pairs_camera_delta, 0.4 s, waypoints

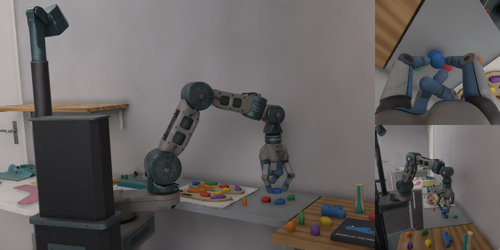R 317 221 1546, 6 99 11, -77 -3 64, 0, tips 0 -36 158, 37 0 159, 0 -23 98, 16 0 129. Base. Camera 464, -5 -99 -11

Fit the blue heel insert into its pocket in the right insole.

position x=-102 y=-2 z=+48 rotation rx=-0.6 ry=-12.8 rz=-0.8 thumb thumb_x=+0 thumb_y=+2 thumb_z=+0 index index_x=-2 index_y=+0 index_z=-1 middle middle_x=+0 middle_y=+0 middle_z=+1 ring ring_x=+1 ring_y=+0 ring_z=-1 | base forward=+0 left=+0 turn_left=+0.0
